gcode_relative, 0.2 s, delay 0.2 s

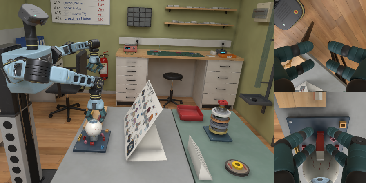R 454 -201 80, 0 -4 -100, 100 1 0, 22, tips 19 -19 131, 19 19 131, -19 19 131, -19 -19 131. L 335 343 202, 0 0 -100, 64 77 0, 20, tips 19 18 109, 19 -18 109, -19 -18 109, -19 18 109. Base. Camera 684 -1223 638, -1 94 -34, 100 3 3

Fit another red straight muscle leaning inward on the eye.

T1 G91 G1 X-0.8 Y12.6 Z26.7 A0.0 B0.0 C4.1 S24.3
T1 M100 (thumb) 0.0 -0.9 0.0
T1 M100 (middle) 0.0 1.0 -0.1
T2 G91 G1 X0.0 Y0.0 Z0.0 A0.0 B0.0 C0.0 S20.0
